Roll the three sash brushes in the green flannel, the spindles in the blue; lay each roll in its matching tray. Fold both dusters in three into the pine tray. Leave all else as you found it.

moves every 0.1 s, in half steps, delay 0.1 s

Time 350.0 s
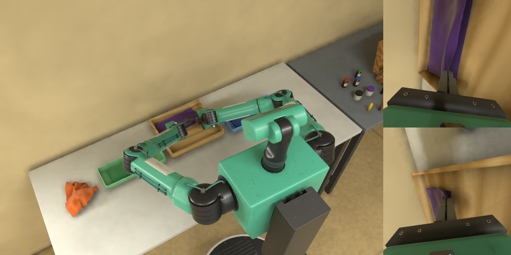C549 R506884588466574558538567436012e610807547 L465884564465574558538567436012e443801459

R503496497
R503494495500500500504 L503494495500500500503
R505490490498500501500 L507492489500500500500
R510484484 L510484484498500499506
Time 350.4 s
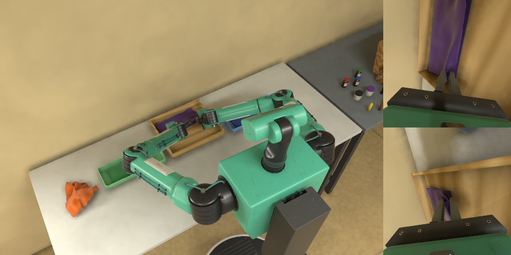C549 R507882587466575557538566436014e611807547 L466883562466574557538567436016e442801459

R516474476498500499500 L515474474
R520466469495500497500 L518464469495500497500
R518458469490500495500 L519460467492500494500e486468496
R517456472488500493500 L517454472488500493500
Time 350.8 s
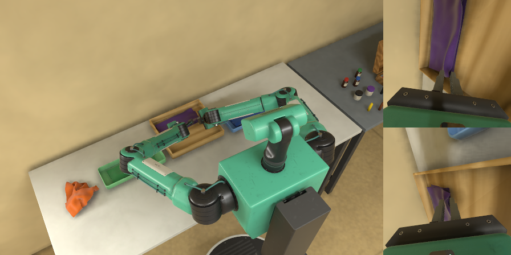C549 R510875581468578553540562433014e616803549 L469876557468578554540563433016e439796457

R514454477487500491500 L513454475487500491500
R514454477487500491500 L514452479487500491500
R513450479487500491500 L514452477485500492500
R514450477487500491500 L514450477485500492500
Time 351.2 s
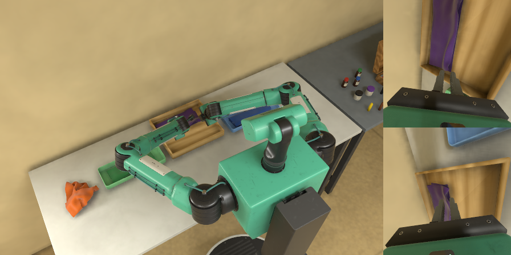C549 R512867577472584546543554428014e618796551 L472867553472584546543554428016e436789455

R514450477486500490500 L514450477485500492500
R514454477487500491500 L514454477487500491500
R511462482488500493500 L511460482489500493500
R509472487490500495500 L509472487493500496500
